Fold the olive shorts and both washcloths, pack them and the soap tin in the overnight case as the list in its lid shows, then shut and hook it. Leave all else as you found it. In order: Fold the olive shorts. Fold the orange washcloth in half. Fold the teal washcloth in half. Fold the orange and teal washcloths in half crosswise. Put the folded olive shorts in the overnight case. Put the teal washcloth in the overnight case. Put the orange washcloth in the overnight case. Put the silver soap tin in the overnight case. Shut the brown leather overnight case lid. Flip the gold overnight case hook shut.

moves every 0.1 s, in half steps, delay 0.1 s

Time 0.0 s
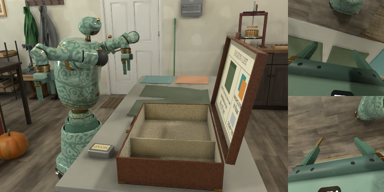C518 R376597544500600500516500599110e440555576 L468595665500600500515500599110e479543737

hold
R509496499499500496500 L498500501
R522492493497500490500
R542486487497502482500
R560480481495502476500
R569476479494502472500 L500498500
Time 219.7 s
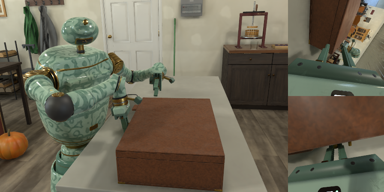C518 R478624493515599495484497401013e428572437 L512601566483534407499406466040e474605668

R498486497512500499497
R498486497510500497497
R498486494510500497497
R497486492512500499500
R496488491509500499500
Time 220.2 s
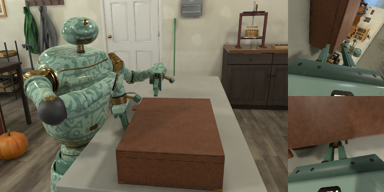C518 R478621493517598507485509402014e423574434 L512601566483534407499406466040e474605668

R496490488509500499500
R496490488509500499500
R495490486509502499500
R495494486507502500500
R495496486507500500500
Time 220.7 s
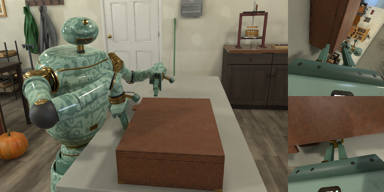C518 R478617491519597516485519403014e417575431 L512601566483534407499406466040e474605668

R496498488507500500500
R496500488507500500500
R497500490507500500500
R497500490506500501500
R497500490504500499500
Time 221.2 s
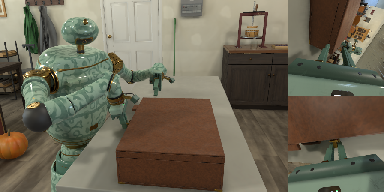C518 R477616489520595524485527405013e413577429 L512601566483534407499406466040e474605668

hold
R497502492500502500500
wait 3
R497502492
R497502490
R497502490498500501500
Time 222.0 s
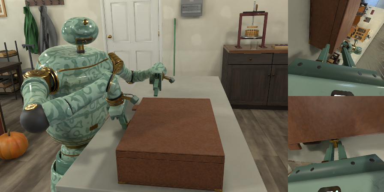C518 R477616489520595525485529405013e412578429 L512601566484534407499406466040e474605668

hold
hold
R498502494498500501537 L499500498501500502520
R499500498
L499498498500500500500
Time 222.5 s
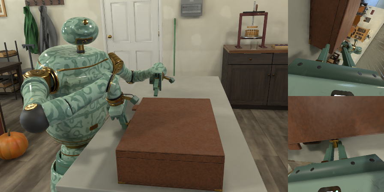C518 R477616488520595526485529405043e412578429 L512601566483534407500406465060e474605668

hold
hold
hold
L499496506
R498498501 L502490513
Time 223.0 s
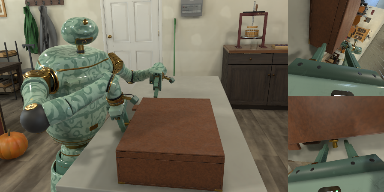C518 R477616489520595525485528405050e412578429 L512601566483534407500406466060e474605668

R493492500 L503484520
R489484498 L503480525
R482472496 L503478525
R478466494 L503478525
R477464492 L504478526
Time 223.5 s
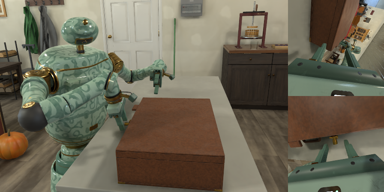C518 R474612488520595525485528405050e409574428 L513596572483534407500406466060e472605669

R477462489 L504478526
R482462486503498500500 L503478528
R484462485504498502500 L503478528
R484462482504500505500 L503478525
R486462481504500505500 L504478526
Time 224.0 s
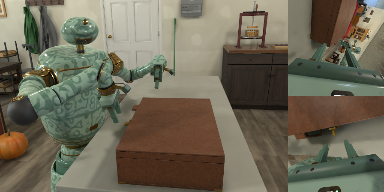C518 R469601485519594527485530406050e404568426 L514590580484534407500406466060e470604670

R486462481504498502500 L504480526
R485464483504498502500 L503480525
R487468485 L502480523
R489470485502500503500 L503482520
R492476489 L503486515
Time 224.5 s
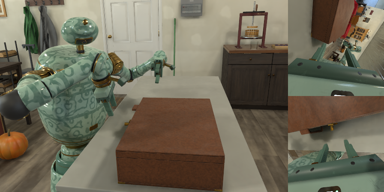C518 R465592480517594530485533407050e399563425 L515585587484534407500406466060e470603670

R495484494503500500500 L501492509
R498492497 L499496506
R497498500
hold
hold
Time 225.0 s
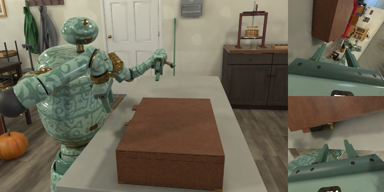C518 R464589478516593532485534407050e398562425 L515584588483534407500406466060e470602671

hold
hold
hold
hold
hold
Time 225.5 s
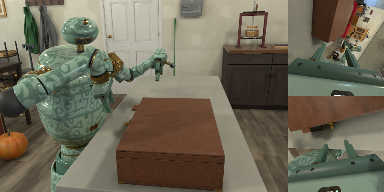C518 R464589478516593532485534407050e398562425 L515584588483534407500406466060e470602671

hold
hold
hold
hold
hold
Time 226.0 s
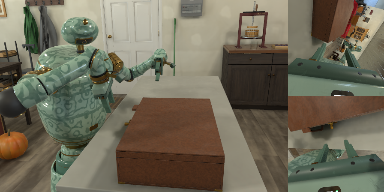C518 R464589478516593532485534407050e398562425 L515584588483534407500406466060e470602671

done
